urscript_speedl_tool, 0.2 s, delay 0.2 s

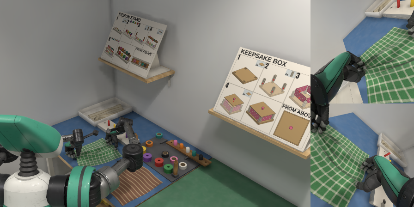R -237 1146 1626, -3 100 -2, -68 0 73, 45, tips 15 17 124, 21 76 126, 4 76 125, -13 77 122, -28 79 110. L -416 1137 1518, 1 100 4, 55 2 -83, 0, tips 15 -45 122, 23 -57 125, 3 -55 125, -13 -50 122, -28 -53 109. Base. Camera 1165, 0 47 88, 100 -1 0

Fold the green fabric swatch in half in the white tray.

speedl(in_tool([0.003, 0.007, 0.013, 0.00, 0.00, 0.00]), a=5) # right
rq_move(138) # right
set_thumb([0.000, 0.000, 0.000]) # right
set_index([0.000, 0.000, 0.000]) # right
set_middle([0.000, 0.000, 0.000]) # right
set_ring([0.000, 0.000, 0.000]) # right
set_little([0.000, 0.000, 0.000]) # right
speedl(in_tool([0.000, 0.000, 0.000, 0.00, 0.00, 0.00]), a=5) # left
rq_move(255) # left
set_thumb([0.000, 0.000, 0.000]) # left
set_index([0.000, 0.000, 0.000]) # left
set_middle([0.000, 0.000, 0.000]) # left
set_ring([0.000, 0.000, 0.000]) # left
set_little([0.000, 0.000, 0.000]) # left
set_base([0.000, 0.000, 0.00])
